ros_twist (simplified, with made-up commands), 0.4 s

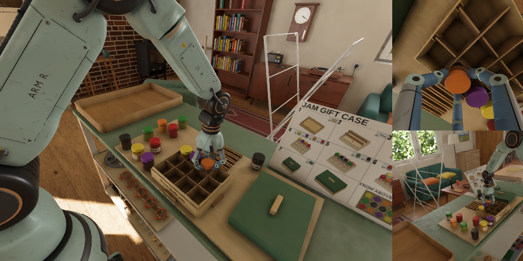R 445 -93 77, -1 -1 -100, -26 97 -1, 41, tips 0 -28 146, 25 14 146, -25 14 146. Base. Camera 60 -373 533, 62 56 -55, 68 -73 4

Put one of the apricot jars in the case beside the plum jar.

twist: {linear: {x: 0.005, y: 0.009, z: 0.059}, angular: {x: 0.00, y: 0.00, z: 0.00}}
gripper: {position: 0.065}
thumb: {thumb_x: 0.000, thumb_y: -0.054, thumb_z: 0.006}
index: {index_x: 0.050, index_y: 0.030, index_z: 0.006}
middle: {middle_x: -0.050, middle_y: 0.030, middle_z: 0.006}
cmd_vel: {linear: {x: 0.000, y: 0.000}, angular: {z: 0.000}}
